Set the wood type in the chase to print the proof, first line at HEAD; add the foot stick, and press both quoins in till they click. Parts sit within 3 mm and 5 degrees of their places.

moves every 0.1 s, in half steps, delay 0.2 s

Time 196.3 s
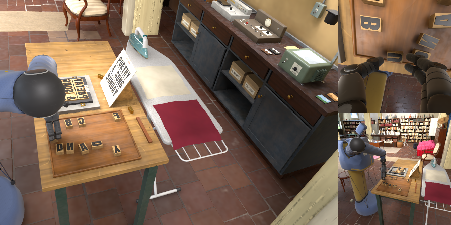C540 R412755482500600500549500413057t500460676i515539678m485539678e443620391

R498522501
R497514500
hold
R496500501
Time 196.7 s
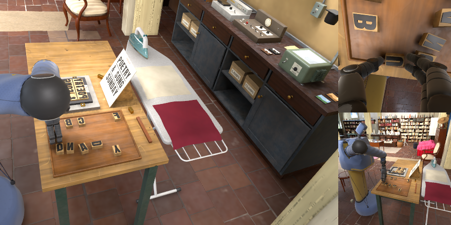C540 R412760482500600500549500413057t500460676i515539678m485539678e445624393

R497498502
hold
Rt500505500i500495500m500495500
Rt500503500i500498500m500498500
Rt500503499i500497499m500497499
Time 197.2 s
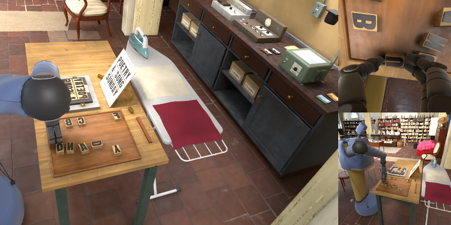C540 R412760482501600500549500413053t500462676i515537678m485537678e445624393

Rt500503500i500496500m500496500
Rt500504500i500495500m500495500
Rt500499501
Rt500502500i500499500m500498500
Rt500506499i500497499m500496499
Rt500511497i500494498m500494498
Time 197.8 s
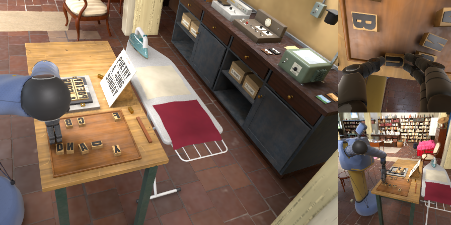C540 R412760482501600500549500413048t500463677i515534678m485533678e445624393

hold
R498496501t500511497i500492498m500492498
R498490501t500510498
R495480503500502500500e494486492
R492466513501508502500e492478496
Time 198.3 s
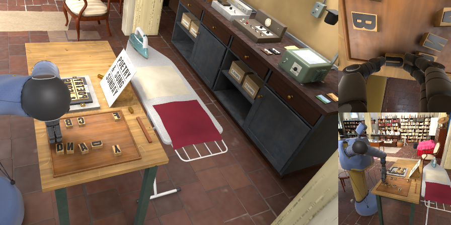C540 R412759482501600500549500413046t500465676i515534678m485534678e444624393

R491456529503518500500e492472506
R484456550504534502500
R480458573504548502500
R473470594507562503500
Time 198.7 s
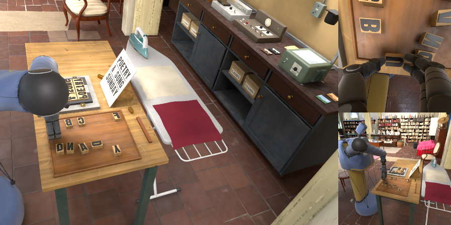C540 R411753486500600501540501408046t500465676i515534678m485534678e443618396

R468484608510570500500e514498586
R465494615512576499500e514504600
R465496615512576499500e508504612
R465498610510576498500e502502618
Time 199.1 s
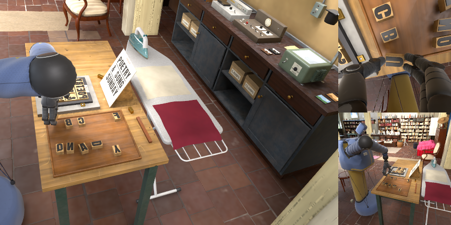C540 R405748510502600508486508401046t500465676i515534678m485534678e446615417

R466496612511576495500e495502628
R465498610510574493500e488500636
R465498610508572494500e476498644
R468500598508564494500e470500631
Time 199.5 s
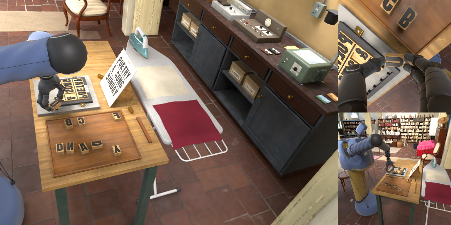C540 R398747534511599511436515425046t500465676i515534678m485534678e445615446

R474500582505554494500
R481500557504538495500
R489502532502524496500
R493500515
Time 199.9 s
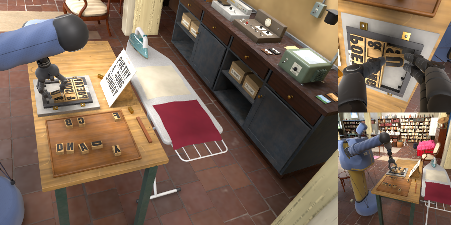C540 R394748552518598508412520456046t500465676i515534678m485534678e439614471

R496498505502504499500
R497498502502500499500
hold
hold
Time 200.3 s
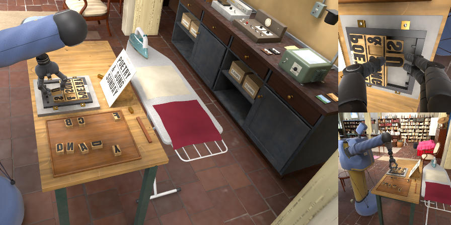C540 R393748554520598508410521461046t500465676i515534678m485534678e438615474

R498506501499498498500
R498516501496498498500
R498520501
R498520501
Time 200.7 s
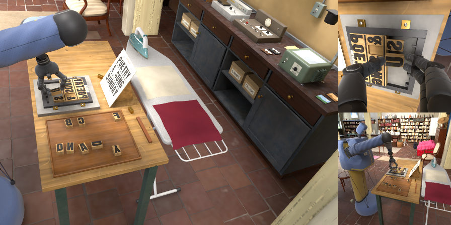C540 R393749554520598508411522460046t500465676i515534678m485534678e437616476

R499514498
R501508494
R503502490
R505500489
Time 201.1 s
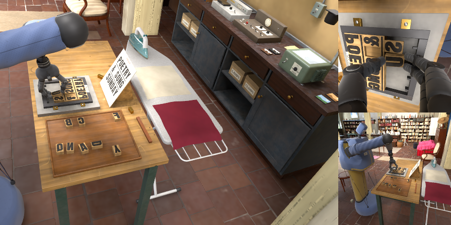C540 R394754553520598507411521460046t500465676i515534678m485533678e438618477

R505500489
R503500490
hold
hold
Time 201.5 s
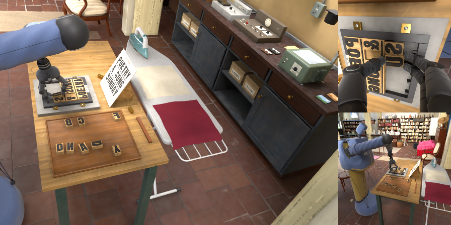C540 R395754551520598507411522460046t500465676i515534678m485533678e439619474

R498500501
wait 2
Rt500506498i500495499m500495499
Rt500501500i500499500m500499500
Rt500499500i500501500m500501500
Rt500498500i500503500m500503500
Rt500498500
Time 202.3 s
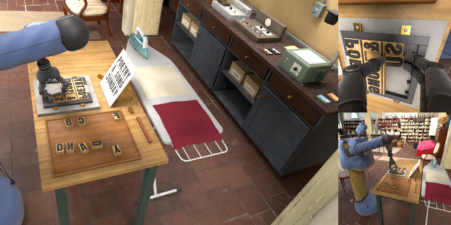C540 R395754551521598507411522460049t500463676i515535678m485535678e439619474

hold
R498498501t500499500
R502498503m500502500
R506498505i500501500
R507498507e503500493
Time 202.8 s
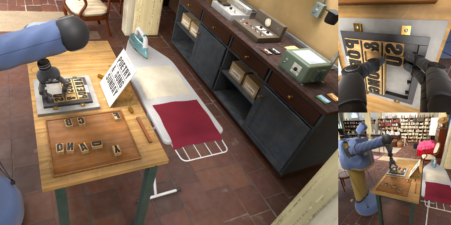C540 R395754551520598507411522460051t500462676i515536678m485536678e439619473

R505498504e501498494
R498494501
R494490499
R492484499i500499500
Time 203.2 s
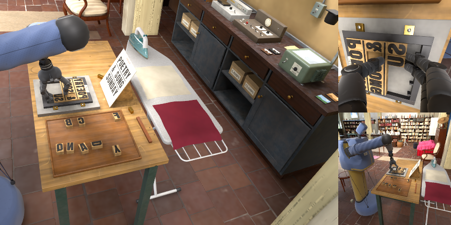C540 R397754552520598507411521460054t500462676i515538678m485538678e439618473

R493480497
R494482499
R497484500
R499486498500498500500
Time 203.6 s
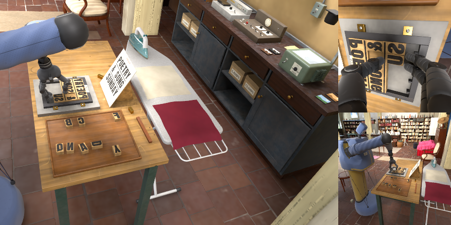C540 R396751551521598507411522460053t500462676i515537678m485538678e439616472

R503486490500494500500
R512492475500488503500
R519496455498478504500
R529498436498470504500e529502402
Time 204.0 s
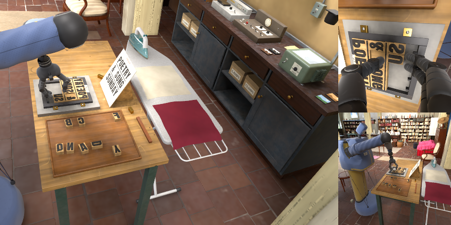C540 R397748550520598508412521457053t500462676i515537678m485538678e440615467

R535498422496462505500e530500376
R544496406495454506500e529508353
R549498395495448506500e523514335
R552498390495446506500e511514331
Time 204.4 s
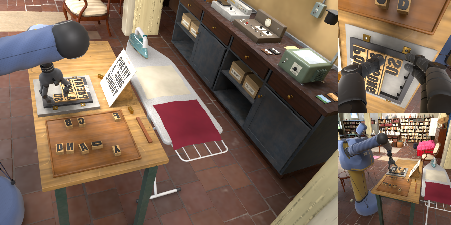C540 R405748532513599510428516433053t500462676i515537678m485538678e445615442

R554498389492446506500e501514338
R554496389491444504500e491512345
R553496387491444504500e483510353
R553498384490442502500e477510362
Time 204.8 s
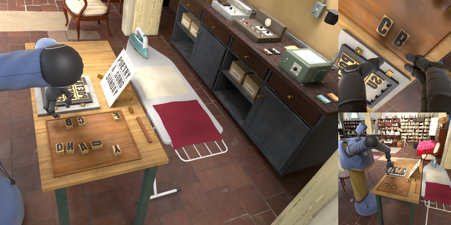C540 R417748507505599509460510409053t500462676i515537678m485538678e445617408

R554498389491444501500e471508381
R551498398490450500500e472508400
R543500411490456500500e475508422
R534508430492462499500e481508438
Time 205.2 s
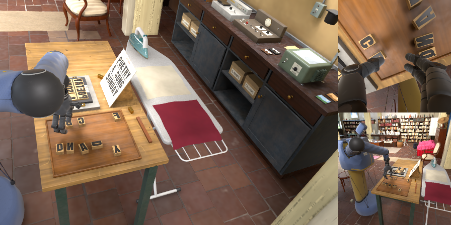C540 R427749485500600505495505400053t500462676i515537678m485538678e439619381

R525514446493472497500e486512456
R516514464496482498500e492512474
R508510480497490500500
R503504493497496500500
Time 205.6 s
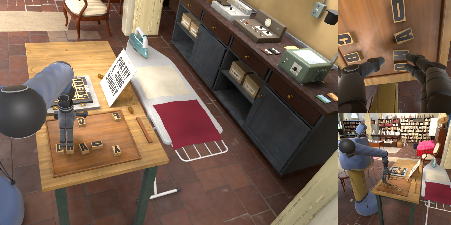C540 R434751469500600501522501402053t500462676i515537678m485538678e436620371

hold
hold
R497508500499498498500t500498500i500502500m500502500
R497518500500496500500
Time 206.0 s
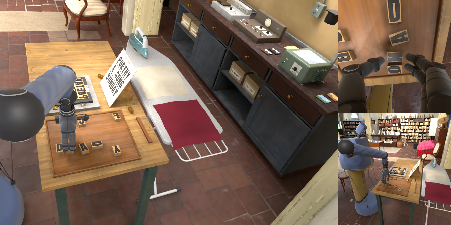C540 R435752468500600500523500403053t500462676i515537678m485538678e436620371

R498526501
R498528501
R498524501
R497514502
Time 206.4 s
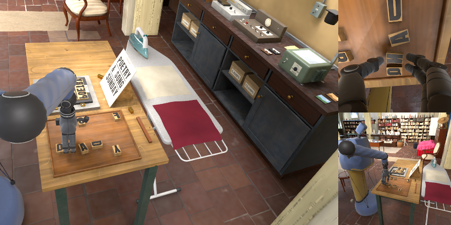C540 R435757468499600500525500403056t500460676i515539678m485539678e437624372

R496504501
hold
R498498501
hold
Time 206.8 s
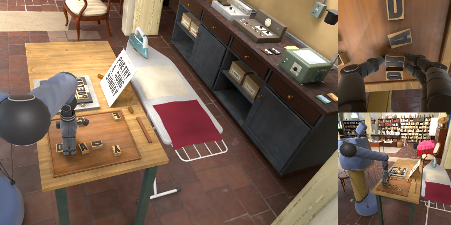C540 R435760468499600500525500403056t500460676i515539678m485539678e438626372

hold
hold
Rt500508500i500492500m500492500
Rt500501500i500499500m500499500
Rt500504500i500497500m500497500
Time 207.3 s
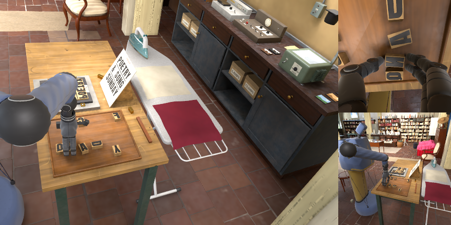C540 R435760468499600500525500403054t500462676i515537678m485538678e438626372

Rt500499500i500501500m500495500
Rm500495500
Rt500501500m500501500
Rt500505499i500497499m500499499
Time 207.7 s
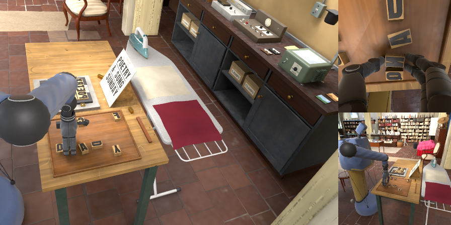C540 R435760468499600500525500403050t500463676i515536678m485534678e438626372

Rt500509498i500494499m500496499
Rt500510498i500492499m500493499
hold
R497492500i500492499m500492499
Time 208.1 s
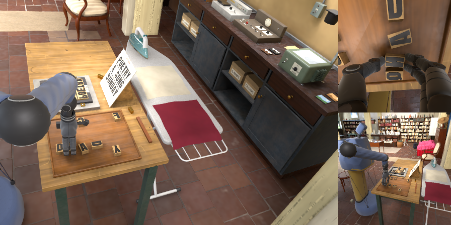C540 R435760468499600500525500403047t500465676i515535678m485534678e438626372

R497484500t500509498
R497474502m500492498
R495462506e491478494
R490456514502506499500
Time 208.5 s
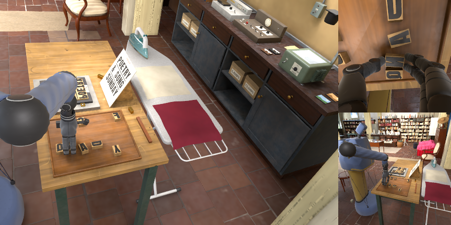C540 R435757468500600500525500403046t500465676i515534678m485534678e437624372

R484454526502512499500
R475466542501518502500
R469480561504526502500
R461492576506534501500e521494561
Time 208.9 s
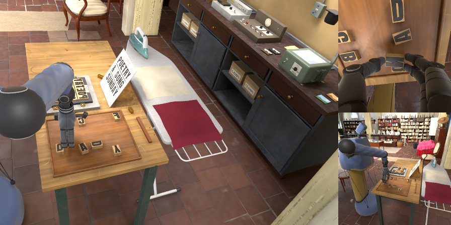C540 R431749475500600501515501401046t500465676i515534678m485534678e437619375

R452496592507542500500e525494578
R443496603507546500500e528500593
R439496611509550499500e528506603
R438498614509552499500e524502615
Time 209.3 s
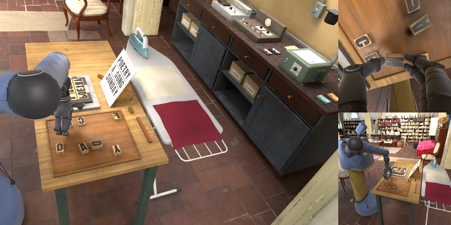C540 R421748496501600506483506402046t500465676i515534678m485534678e442617393

R439498616509554499500e518502624
R438496617509554499500e511502631
R438498617509552496500e504502639
R438498614508552494500e494496645
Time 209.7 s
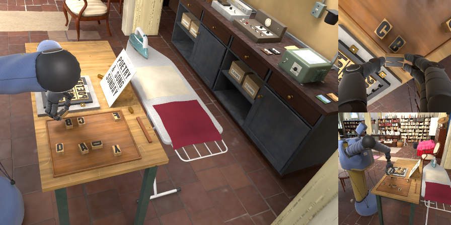C540 R411748518506599509451511414046t500465676i515534678m485534678e447616422

R438498614508552494500e483498651
R442498609507550495500e476500646
R447498596505544494500e471502630
R457498579505536494500e471502606
